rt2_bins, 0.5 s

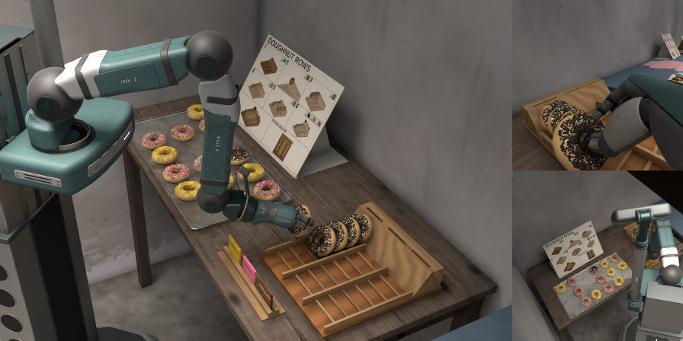R 572 177 886, 47 62 -63, 88 -41 25, 12, tips 15 28 124, 16 65 126, 6 44 64. Base. Camera 836 -1047 1903, -25 78 -57, 95 31 1

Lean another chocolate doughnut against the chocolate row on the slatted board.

0 153 111 117 138 125 114 255 128 128 128 128 128 128 128 128 128 128 128 128
